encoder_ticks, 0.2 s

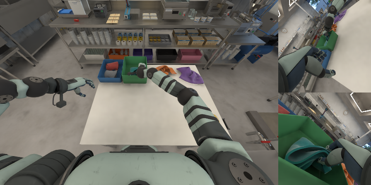R joints 70 9 107 63 25 57 -76, 703 -5 876, 37 7 -93, 92 -15 36, 6, tips 12 22 106, 19 41 105, 6 41 106, -11 39 102. L joints 121 90 83 132 61 -8 -76, 410 275 1002, 13 -10 -99, -80 57 -17, 50, tips 12 -8 105, 17 -71 105, 3 -70 105, -11 -71 102. Torso joints 692. Base. Head 0 56. Camera 125 2 1413, 56 0 -83, 0 -100 0
2846,2152,3261,2769,2333,2698,1178,6,12,22,106,19,41,105,6,41,106,-11,39,102,3421,3073,2991,3553,2739,1958,1186,50,12,-8,105,17,-71,105,3,-70,105,-11,-71,102,692,0,0,2048,2048,2685

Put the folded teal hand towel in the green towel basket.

2845,2150,3269,2768,2344,2700,1178,0,15,55,94,16,27,99,4,33,102,-10,35,100,3421,3073,2991,3554,2739,1958,1186,50,12,-8,105,18,-71,105,3,-70,105,-11,-72,102,692,0,0,2048,2048,2686
